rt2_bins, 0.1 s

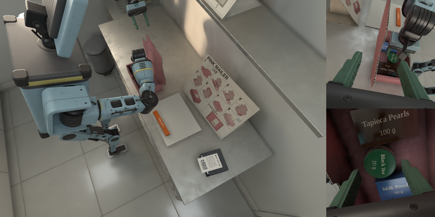R 428 35 60, -1 0 -100, 100 -2 -1, 67. L 531 209 304, -3 -81 -58, -100 2 2, 60. Base. Camera 235 -677 1071, 19 39 -90, 90 -44 0

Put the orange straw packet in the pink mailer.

0 128 123 142 128 128 128 100 128 128 128 128 128 128 115 128 128 128
